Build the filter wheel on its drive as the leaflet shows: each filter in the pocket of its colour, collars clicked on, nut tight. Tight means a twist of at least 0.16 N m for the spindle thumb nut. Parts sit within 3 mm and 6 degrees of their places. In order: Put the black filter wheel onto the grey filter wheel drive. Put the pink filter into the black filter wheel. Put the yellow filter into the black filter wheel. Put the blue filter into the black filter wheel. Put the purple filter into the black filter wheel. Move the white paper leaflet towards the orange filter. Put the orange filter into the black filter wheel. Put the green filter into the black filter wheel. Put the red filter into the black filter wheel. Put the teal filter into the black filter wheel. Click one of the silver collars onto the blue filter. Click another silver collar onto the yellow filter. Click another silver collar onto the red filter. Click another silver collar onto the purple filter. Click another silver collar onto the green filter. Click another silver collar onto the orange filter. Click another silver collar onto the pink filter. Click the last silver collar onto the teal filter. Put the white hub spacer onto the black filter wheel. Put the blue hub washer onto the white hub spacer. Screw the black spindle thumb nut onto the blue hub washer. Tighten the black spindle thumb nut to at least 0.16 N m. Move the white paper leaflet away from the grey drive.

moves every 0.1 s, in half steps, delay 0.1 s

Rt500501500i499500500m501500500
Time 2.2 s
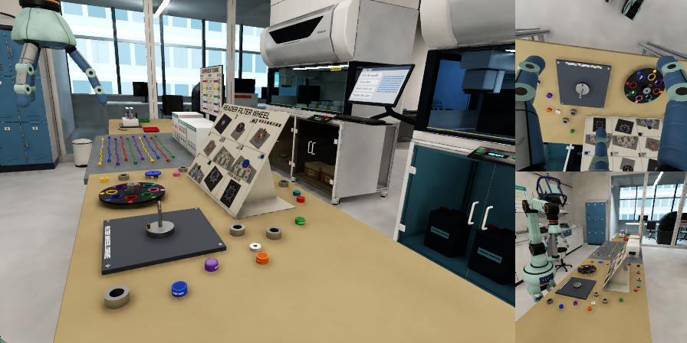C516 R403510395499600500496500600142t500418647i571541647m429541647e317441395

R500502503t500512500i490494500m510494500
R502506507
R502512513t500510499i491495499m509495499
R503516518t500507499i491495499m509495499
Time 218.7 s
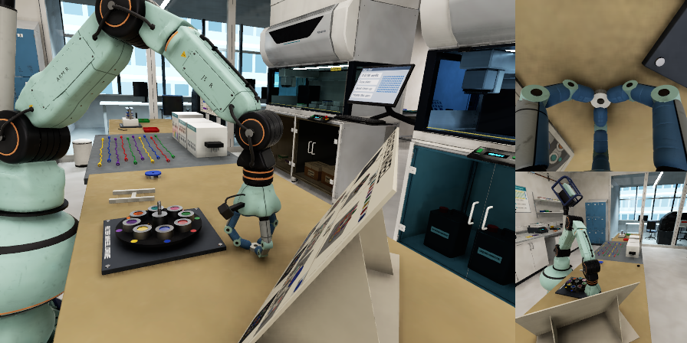C516 R501583389500600500465500594019t500482632i515508632m485508632e436470416

R500478500
R500484500
hold
hold
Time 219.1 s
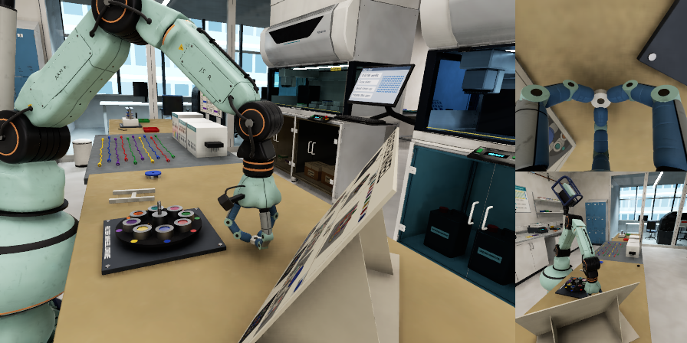C516 R501579389500600500465500594019t500482632i515508632m485508632e434468417

R494484500
R483466504500498500500
R461452508500494500500
R437444511499490502500
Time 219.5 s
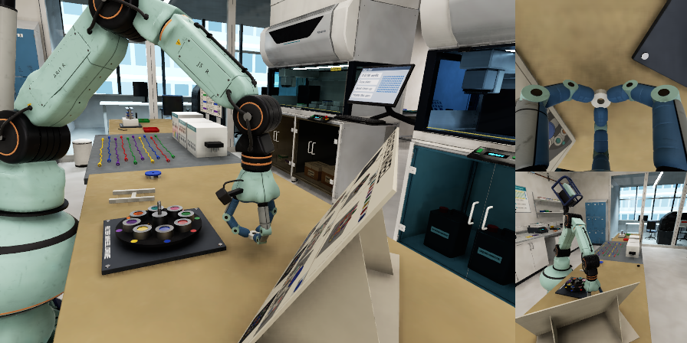C516 R499576390500600500464500593019t500482632i515508632m485508632e431466417

R420444515499488502500
R412448518500486500500
R406454519502484501500
R402462520500484503500
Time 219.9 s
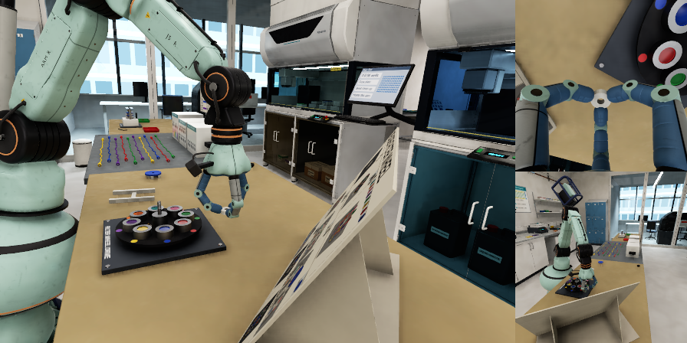C516 R483564393501600500456501590019t500482632i515508632m485508632e416453423

R399474521500484503500
R401486519500484503500
R408496517500488503500
R422504516500492503500
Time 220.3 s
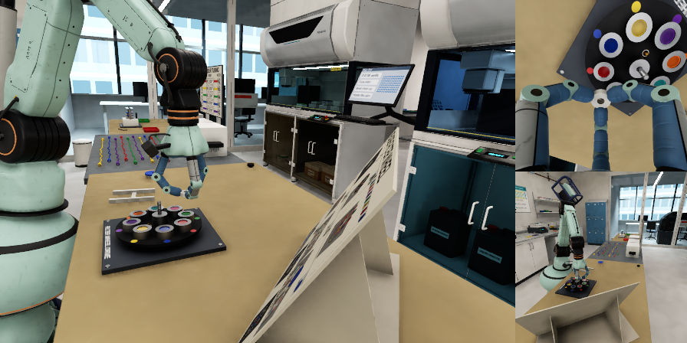C516 R461558397501600500446500584019t500482632i515508632m485508632e397445429

R448512510
R472518505
R489514501
hold
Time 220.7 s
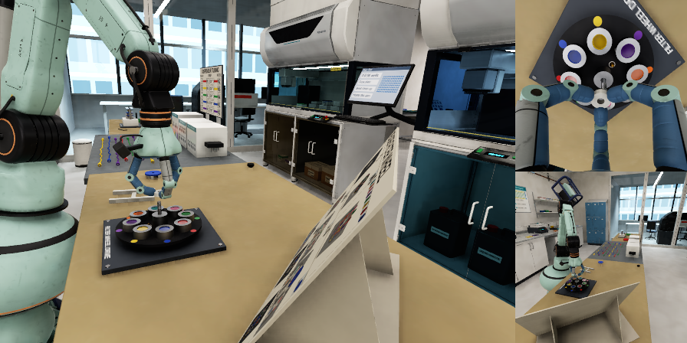C516 R449560400500600500443500582019t500482632i515508632m485508632e389443432

hold
hold
R500502500
R499508502
R500512503
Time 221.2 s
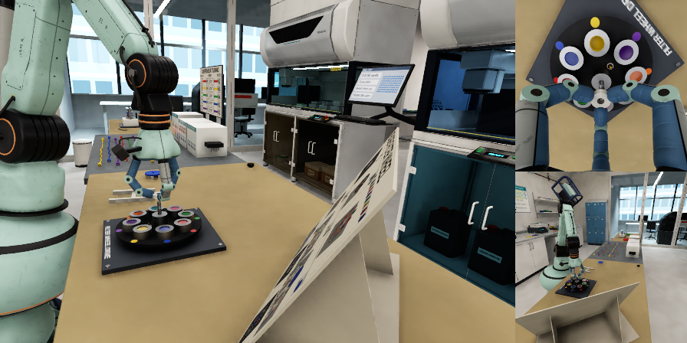C516 R449561400499600500443500582019t500482632i515508632m485508632e389443432

R500510503i494496496
R500510500
R500510500
R500510500
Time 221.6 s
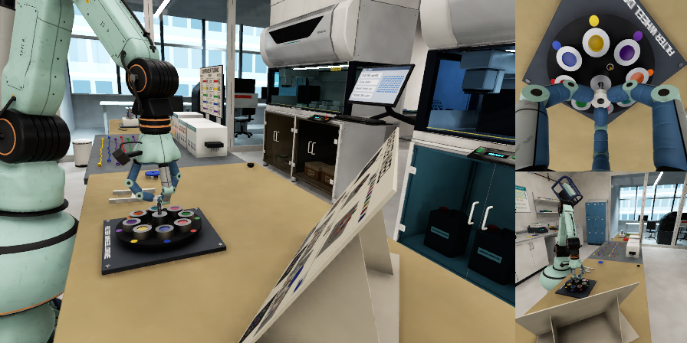C516 R448563400499600500443500582019t500482632i515508632m485508632e391443431

R500510500
R500510500
R500510500
R500510500
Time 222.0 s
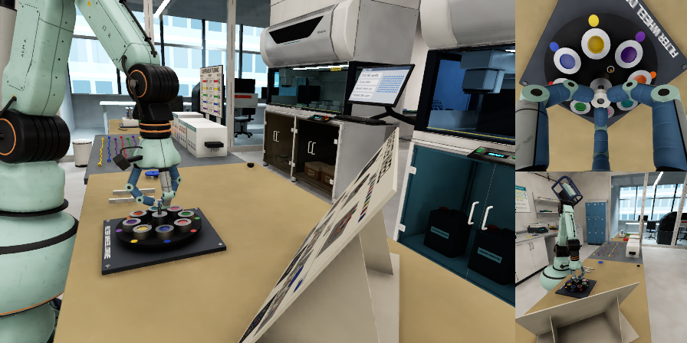C516 R449565400499600500443500582019t500482632i515508632m485508632e392444431

R500510500
R500510500
R500510500
R500510500
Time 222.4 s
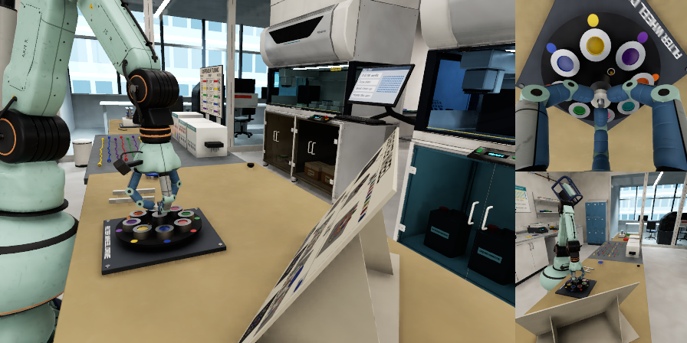C516 R448567400499600500443499582019t500482632i515508632m485508632e394444430

R500510500
R500510500
R500508500
hold
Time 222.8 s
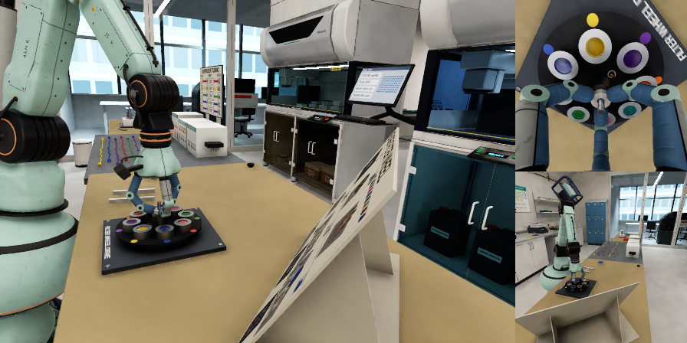C516 R448570400499600500443500582019t500482632i515508632m486508632e396445430

hold
hold
Rt500502499i497498499m503499499
Rt500501500i499500500m501500500
Rt500498500i502501500m498501500
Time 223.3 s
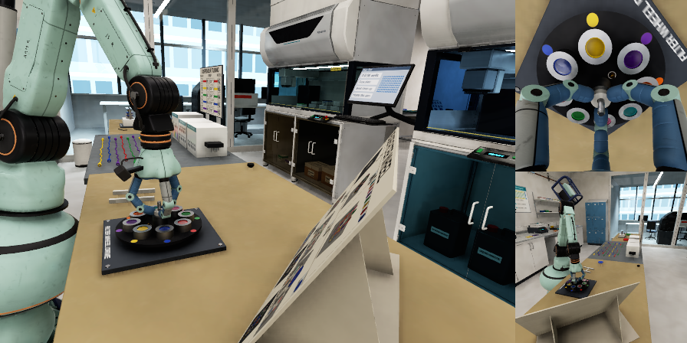C516 R448570400499600500443500582019t500482632i515508632m485508632e396445430

Rt500496500i503502500m496502500
Rt500496499i503502499
Rt500497500i503502500m497502500
hold
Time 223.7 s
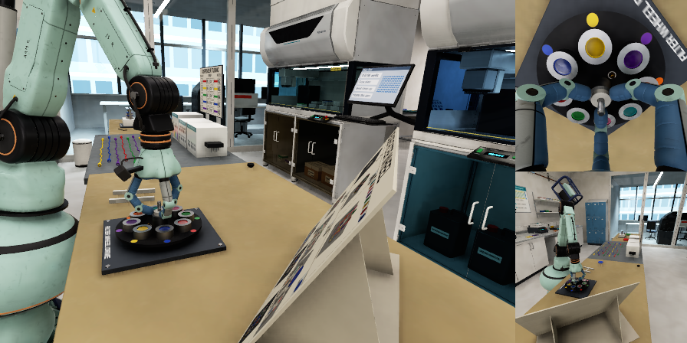C516 R448570400499600500443500582027t500478631i518510632m482510632e396445430

Rm498501500
R500486500t500500501i501501500
R500462500
R499442502
R500432500
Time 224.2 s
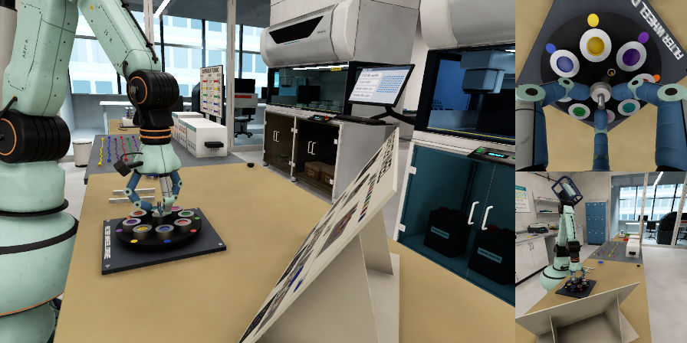C516 R449566400499600500443500582031t500477632i520511632m480511632e393444431

R500446500500500500500
R500474500
R500496500500500500500
hold
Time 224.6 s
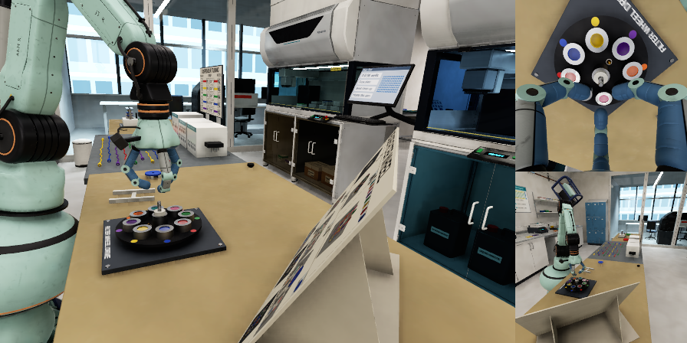C516 R448555400500600500443500582031t500477633i520511632m480511632e385442433

hold
Rt500497502i502502502m498502502
Rt500485511i513508511m487508511
Rt500465516i531518516m469518516
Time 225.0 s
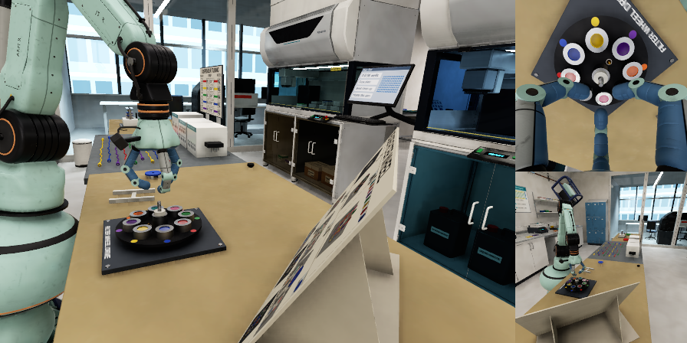C516 R448556400500600500443500582034t500475634i522513634m478513634e385442433

Rt500451511i543525512m457525512
Rt500460503i537521503m463521503
Rt500476497
hold
